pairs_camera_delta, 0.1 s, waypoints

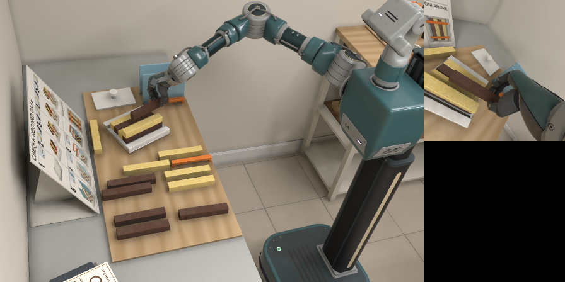R -185 -140 1600, -10 71 70, -66 -57 49, 17, tips 15 30 124, 24 62 125, 6 62 125, -10 43 56, -22 42 51. Base. Camera 1128, 10 -72 -68

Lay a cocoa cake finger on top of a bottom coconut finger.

position x=-1 y=+19 z=+14 grip=-14 thumb thumb_x=+0 thumb_y=+8 thumb_z=-2 index index_x=+0 index_y=-2 index_z=-1 middle middle_x=+1 middle_y=-4 middle_z=-2 ring ring_x=+0 ring_y=-1 ring_z=+1 little little_x=+1 little_y=+0 little_z=+0 | base forward=+0 left=+0 turn_left=+0.1
